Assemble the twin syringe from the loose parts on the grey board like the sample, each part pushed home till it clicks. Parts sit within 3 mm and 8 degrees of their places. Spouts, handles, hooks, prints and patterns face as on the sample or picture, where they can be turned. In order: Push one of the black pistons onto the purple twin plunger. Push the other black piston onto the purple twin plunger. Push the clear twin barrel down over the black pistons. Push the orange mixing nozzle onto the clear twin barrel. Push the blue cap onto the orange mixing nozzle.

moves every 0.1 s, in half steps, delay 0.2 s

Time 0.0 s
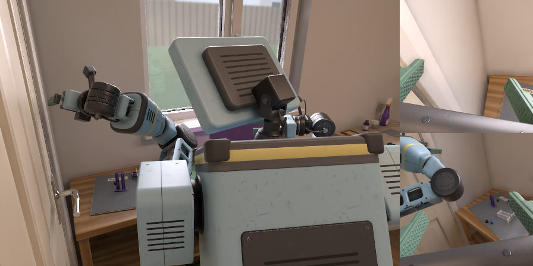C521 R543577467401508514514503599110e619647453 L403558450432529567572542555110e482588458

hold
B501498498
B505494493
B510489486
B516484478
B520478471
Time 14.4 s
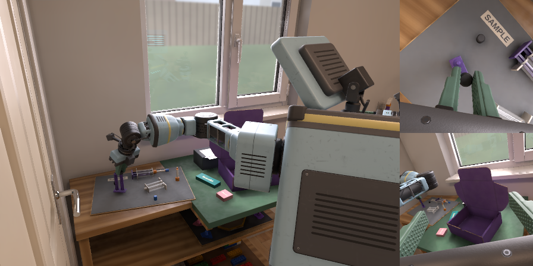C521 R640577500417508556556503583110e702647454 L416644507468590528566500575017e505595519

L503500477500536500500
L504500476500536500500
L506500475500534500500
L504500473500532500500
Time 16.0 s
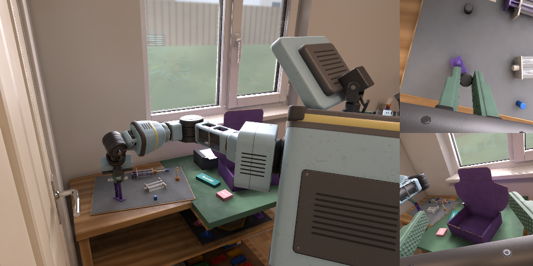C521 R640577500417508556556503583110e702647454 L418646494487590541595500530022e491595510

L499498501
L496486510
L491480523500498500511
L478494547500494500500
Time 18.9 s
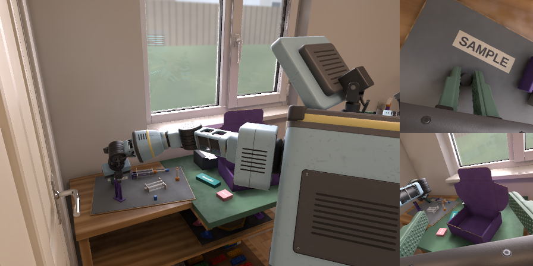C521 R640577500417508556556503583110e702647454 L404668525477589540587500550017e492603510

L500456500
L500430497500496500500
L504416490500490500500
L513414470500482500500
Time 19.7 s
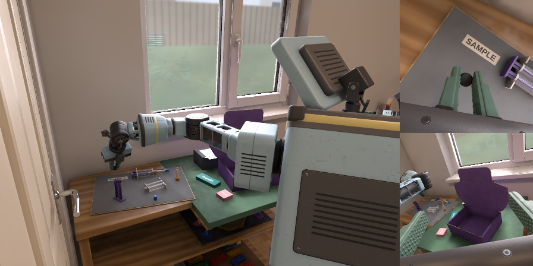C521 R640577500417508556556503583110e702647454 L407643517470588536577500563017e497595514

L536496414499472499500
L529502432499480499500
L520506455500490500500
L510506476
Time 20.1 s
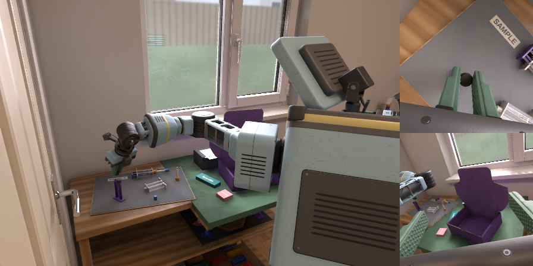C521 R640577500417508556556503583110e702647454 L415641499463588529561500579017e503593518

hold
L499500499499500499500
L500500500
hold
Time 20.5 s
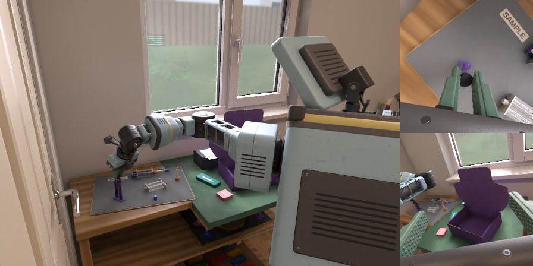C521 R640577500417508556556503583110e702647454 L417641494462588528559500581017e503593518

L499502501
L491502506
L486504511
L484506513
L484508513
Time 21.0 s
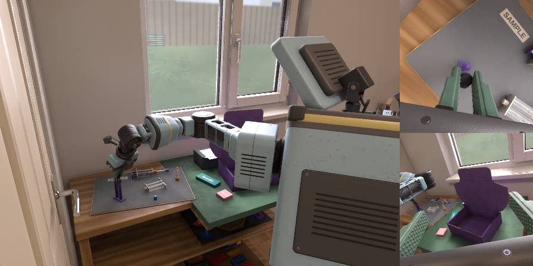C521 R640577500417508556556503583110e702647454 L416642495463589527559500581017e503594518

L489508508
L494508503
L499508501
L500510500
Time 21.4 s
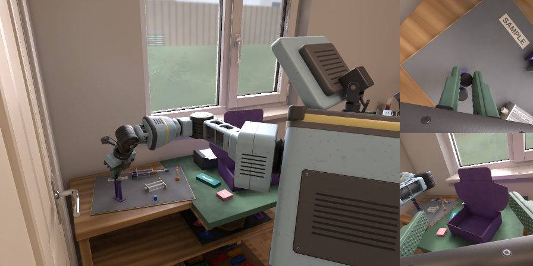C521 R640577500417508556556503583110e702647454 L413643497463589527559500581017e502594517

L500510500
L500508500
hold
hold
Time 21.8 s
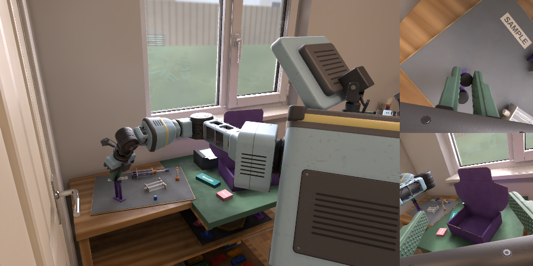C521 R640577500417508556556503583110e702647454 L413645497463589527559500581017e501595517

hold
L500504500
L500508500
L500514500500500497500
L500522500
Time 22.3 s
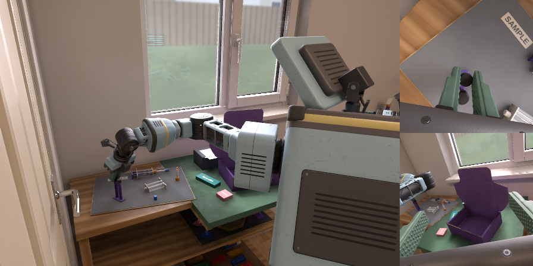C521 R640577500417508556556503583110e702647454 L413646497462589527559500581017e502595517

L501530499499500496500
L503534500497498494500
L501534501
hold
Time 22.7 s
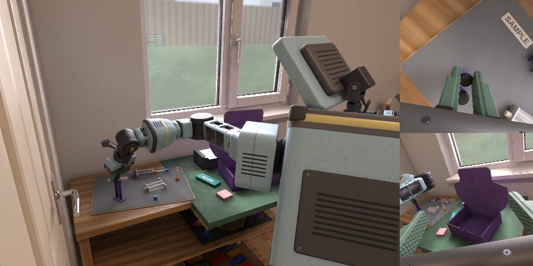C521 R641577500417507556556503583110e702647454 L413646497462588528559500581017e501595517

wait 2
L500520500499500496500
L500512500500500497500
L499504501
L500496503500500500500
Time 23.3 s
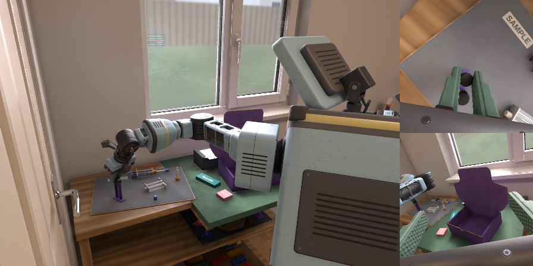C521 R641578500417507556556503583110e702647454 L413647497462588527559500581017e501595517

L501490501
L500486500
hold
hold
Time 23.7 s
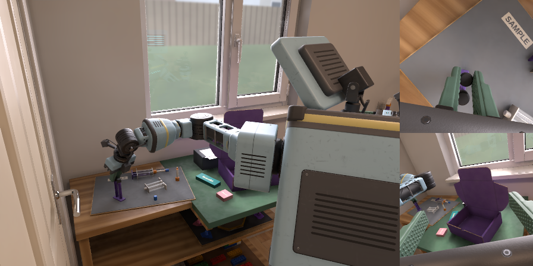C521 R640577500417508556556503583110e702647454 L413646497462588527559500581017e502595517

L500500500
hold
L500500500
L500508500
L500514500
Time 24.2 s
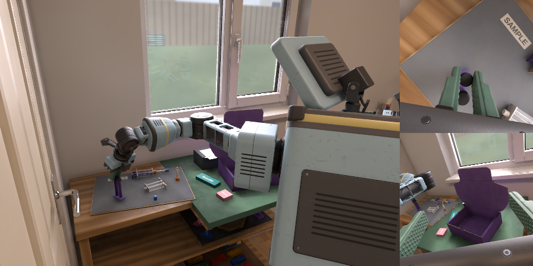C521 R640577500417508556556503583110e702647454 L413645497462588527559500581017e502594517

L500512500
L500506500500500500510
L500504500500500500507
L500498500
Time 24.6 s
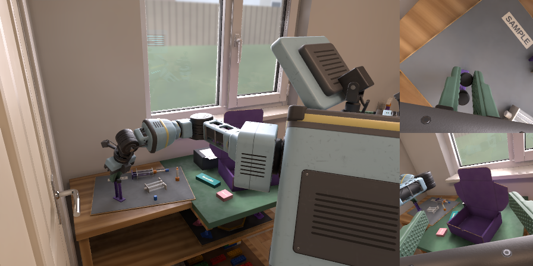C521 R640577500417508556556503583110e702647454 L413647497462588527559500581019e502595517

L500480500
L500456500501500499540
L500432500501504499540
L501418501500510500540
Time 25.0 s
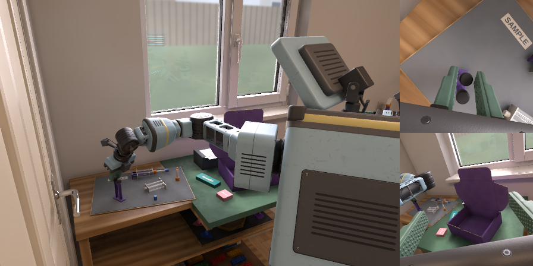C521 R640577500417508556556503583110e702647454 L413644497462588528559500581024e502595517

L504422504500520500527
L507434507503530500500
L511446509506536500500
L517454511506538500500
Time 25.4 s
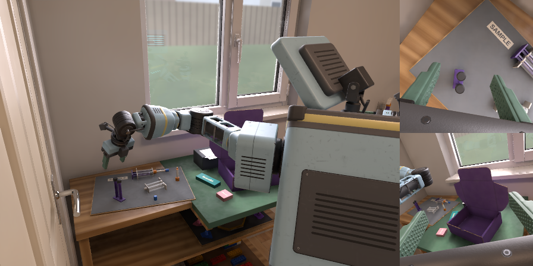C521 R640577500417508556556503583110e702647454 L413627498466588532567500574069e500589516

L523464517504538499500e493472493
Re500500500 L527472519504538499500e499454493
L530480519504538499500e504442493
L534484520503538500500e510436493
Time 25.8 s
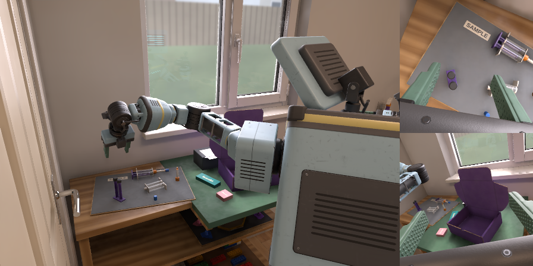C521 R640577500417508556556503583110e702647454 L418618501477587543585497552069e497583514

L535490521503536500500e511438492
L535494521504536499500e510448490
L534498520504538499500e506458489
L534498520503538500500e506462489
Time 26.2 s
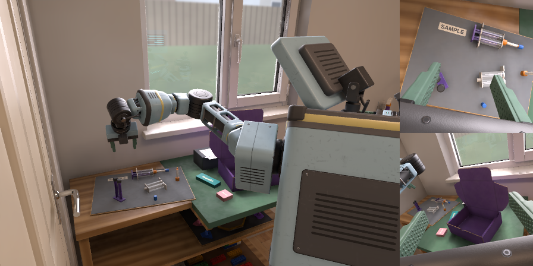C521 R640577500417508556556503583110e702647454 L425615505490586550596496526069e498570512

L534498520503536500500e506470492
L534500517504536499500
L534502517504538499500
L534504517504538499500e504486496
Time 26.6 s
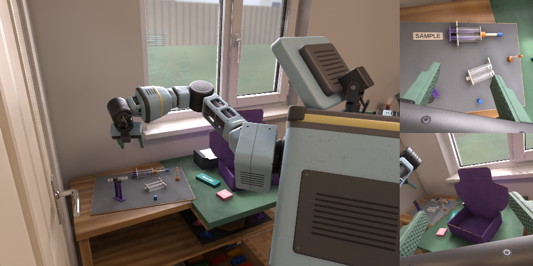C521 R640577500417508556556503583110e702647454 L432614509505585553600496498069e500562510

L534504517503536500500e506474492
L534506517504536501500e503484494
L532512516506536500500
L531516514504538499500
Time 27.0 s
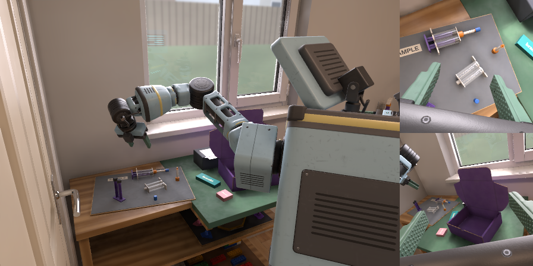C521 R640577500417508556556503583110e702647454 L440615513520583552595496470069e500559509

L528522511503538500500
L527528510503536500500
L523534509504536499500
L518538507504536499500e490512499
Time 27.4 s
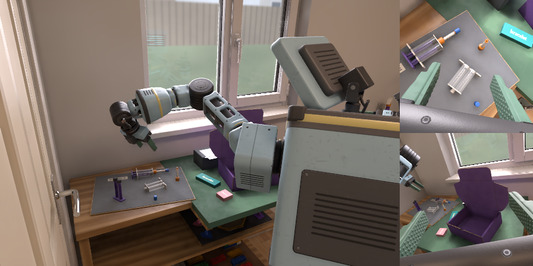C521 R640577500417508556556503583110e702647454 L446619516534582547583498444069e500560510

L514544503503536500500e483500489
L511554500503536500500e479506487
L511570500503530500500e477524494
L508584503503522500500
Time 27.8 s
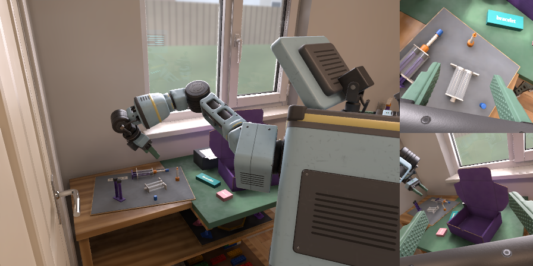C521 R640577500417508556556503583110e702647454 L450628517546580538565499424069e498562509

L507594504
L506592503
L506574503
L504552501
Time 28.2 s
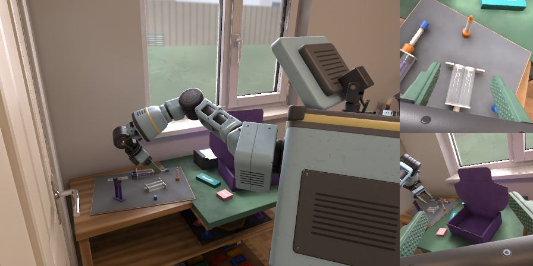C521 R640577500417508556556503583110e702647454 L452647518551580532553500415069e493570508

L501526501
L500508500
hold
hold
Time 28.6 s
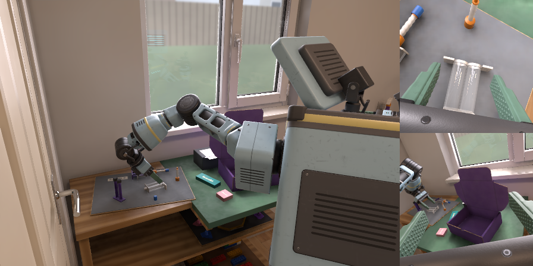C521 R640577500417508556556503583110e702647454 L453657518551580532554500416069e491575508

L500514497500502500500
L499530496e490510493
L499538496e487516493
L499536499e486516491
L500528500
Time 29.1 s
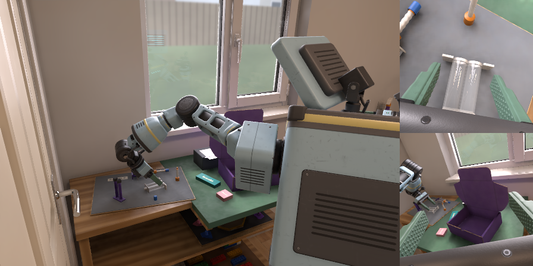C521 R640577500417508556556503583110e702647454 L453660517551580532553500415069e490577508

L500520500
L500510500
L500506500
hold
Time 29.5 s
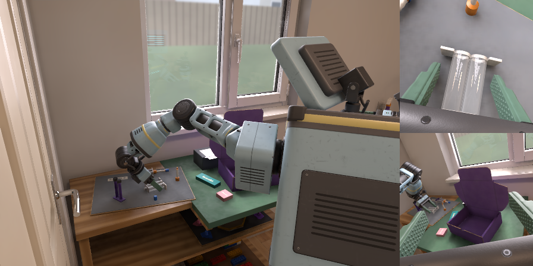C521 R640577500417508556556503583110e702647454 L453666517551580532553500415069e488580506

hold
L500500500500500500460
L500500500500500500460
L500500500500500500460
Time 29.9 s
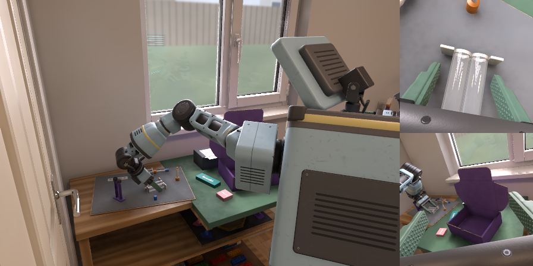C521 R640577500417508556556503583110e702647454 L453667517551580532553500415069e487580506

L500500500500500500460
L500500500500500500490
L500500500500500500490
L500488500500500500490
L500468500
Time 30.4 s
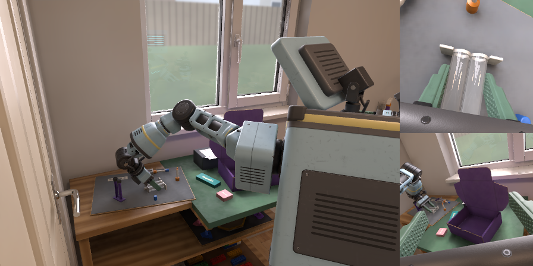C521 R640577500417508556556503583110e702647454 L452667517551580532553500415046e487580506

L500446500497500503500
L499430499493500507500
L493432496487498513500
L489448491482496518500
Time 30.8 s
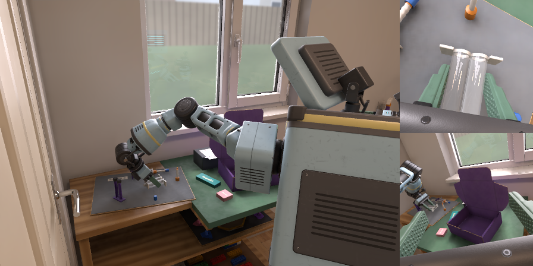C521 R640577500417508556556503583110e702647454 L452661517550580531553500415046e490577508

L483464489479494524500e544480524
L480472489476492527500
L479476487474492525500
L476480484474494525500
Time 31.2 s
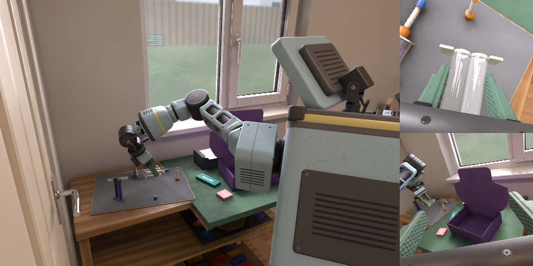C521 R640577500417508556556503583110e702647454 L450649516538590522556497417046e500571513

L473482484476494527500
L473484484476494527500
L473488481476494527500
L473490481474494525500
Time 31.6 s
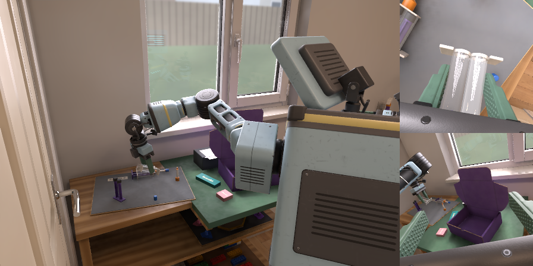C521 R640577500417508556556503583110e702647454 L445644512518598506561494421046e509572519

L470490481474494525500e525526514
L470490481476494527500
L472492480477494525500
L470492481476492527500
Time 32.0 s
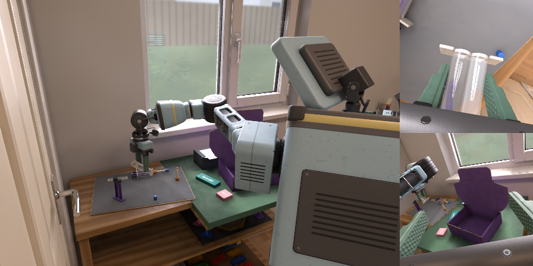C521 R640577500417508556556503583110e702647454 L439641509499599488567492426046e515578522

L470492481476492527500
L470492481476494527500
L470490481476494527500
L469490480474494525500
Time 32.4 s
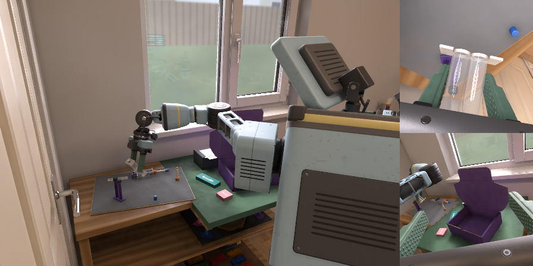C521 R640577500417508556556503583110e702647454 L433639504481593470572493431046e520587525

L469490480474494525500
L468488479476494527500e501548496
L466486477477494525500
L463488477479494524500
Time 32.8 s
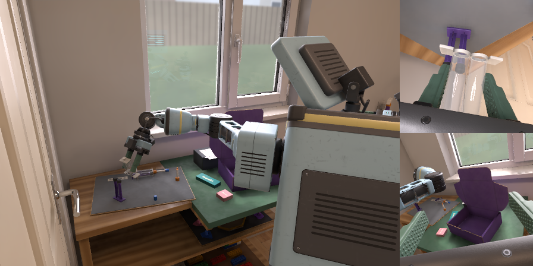C521 R640577500417508556556503583110e702647454 L426637500465581452577495436046e521599525

L465490479481494521500
L470494481484496515500
L479498487491498508500
hold
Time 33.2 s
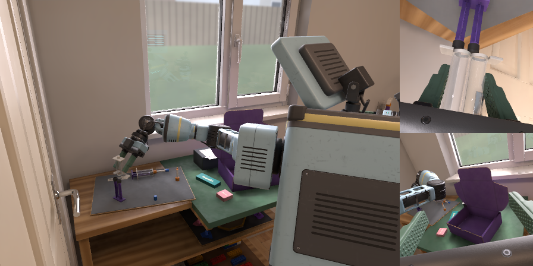C521 R640577500417508556556503583110e702647454 L418635496455565439580499440046e519609523

L499500499
hold
hold
L500504500500498500500
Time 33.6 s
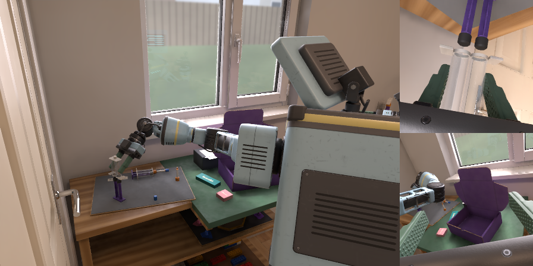C521 R640577500417508556556503583110e702647454 L416635494453561436581500441046e517611521

L500508500500496500500
L500510497500496500500
L501512499500496500500
L500512500
L500512500
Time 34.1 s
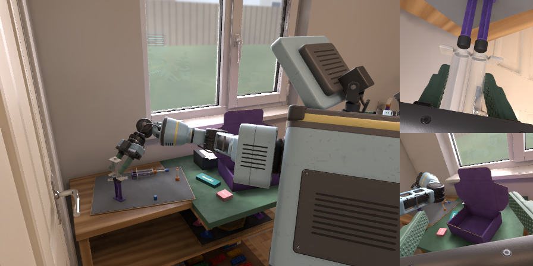C521 R640577500417508556556503583110e702647454 L416636494454560435582500442046e516612521

L500514500
L500514500
L500510500
hold
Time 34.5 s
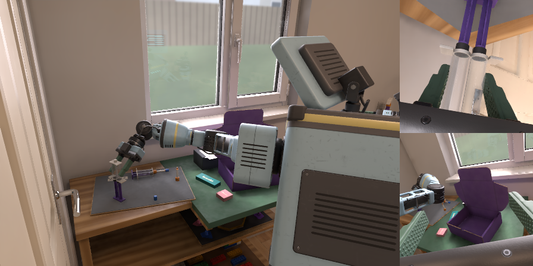C521 R640577500417508556556503583110e702647454 L416639494455560434582500443046e516614520

hold
hold
L500514500
L500528500e501508499
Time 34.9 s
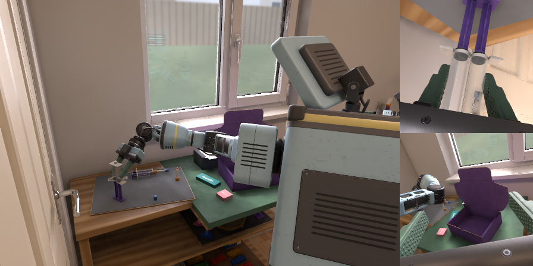C521 R640577500417508556556503583110e702647454 L416640494455560434582500443046e516614520

L500534500
L500532503
L501532501
L500532500
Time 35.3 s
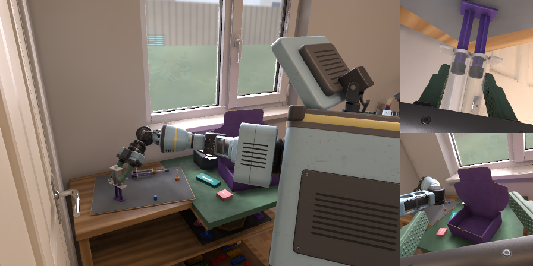C521 R640577500417508556556503583110e702647454 L416646494455560434582500443046e516616520

L500532500
L500532500501500499500
L501538501
L501536501
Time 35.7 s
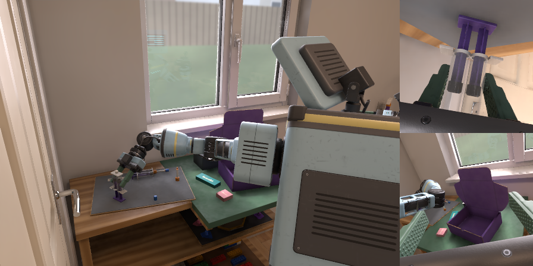C521 R641577500417508556556503583110e702647454 L416652494454560434582500443046e516620518

L501542501504500496500
L501548501504500493500e499504499
L501542501
hold
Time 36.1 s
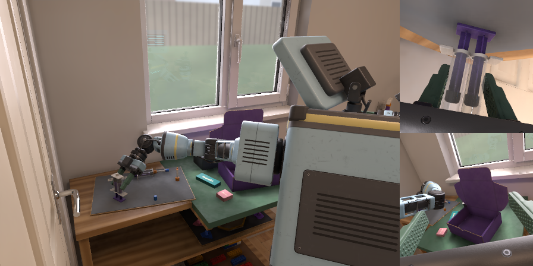C521 R641577500417507556556503583110e702647454 L416655494454560434582501443046e516622518

hold
hold
L501514501
L501510501503500497500
L501502501
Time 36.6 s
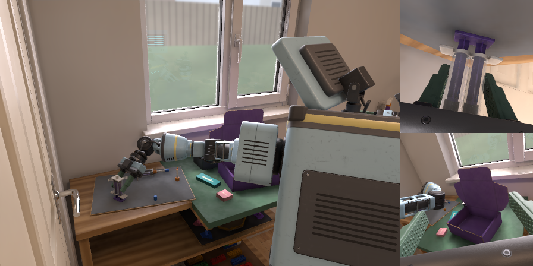C521 R641577500417507556556503583110e702647454 L416657493454560434582500443046e516622518

L501496501501500499500
L501490501
L500486500
hold
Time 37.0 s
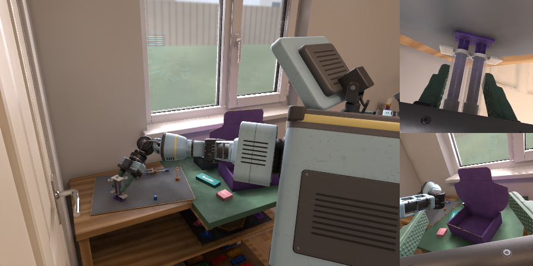C521 R640577500417508556556503583110e702647454 L416656494455561435582500443046e516622518

hold
hold
L500506500
L500512500
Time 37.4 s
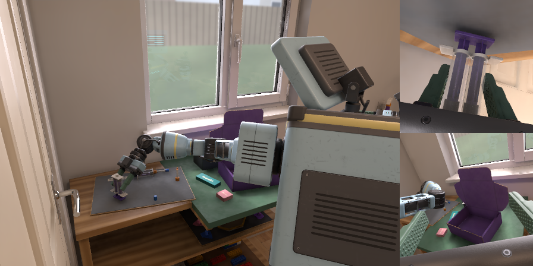C521 R640577500417508556556503583110e702647454 L416655494455561435582500443046e516621518

L499512501
L499508501500500500516
L500504500
hold
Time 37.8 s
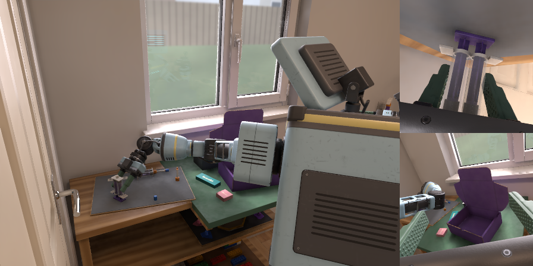C521 R640577500417508556556503583110e702647454 L416657494455560434582500443046e516622518

hold
L501496501
L508484511
L517472523
L535466536507496499500e525470520
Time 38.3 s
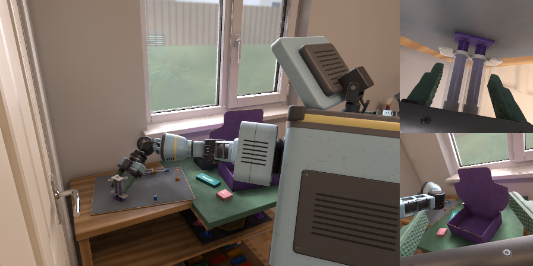C521 R640577500417508556556503583110e702647454 L416657494455561435582500443062e516622518

L549466544516490499474e532458524
L553474543524486499500
L549488536528482497500
L546498530530480496500
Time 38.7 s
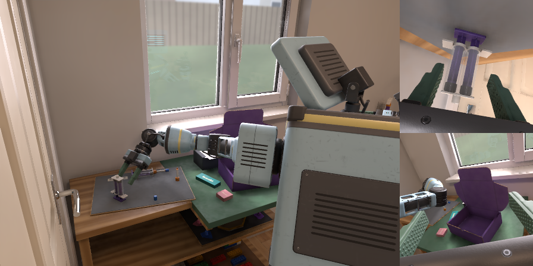C521 R640577500417508556556503583110e702647454 L423650501457565437584503446053e522616521

L544500527530482496500
L541500527533482496500
L539502526533480496500e518458510
L537502523531480497500e518458510
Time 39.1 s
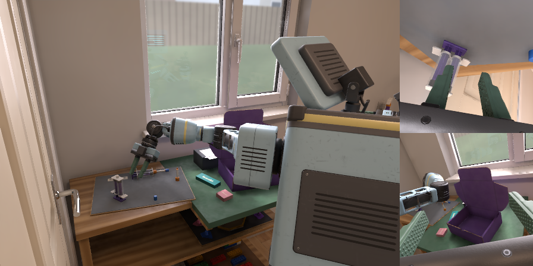C521 R640577500417508556556503583110e702647454 L433648508467578448591511459036e527608525

L535502524531482497500
L535502524530482496500
L535500524531482495500
L535500524533482496500
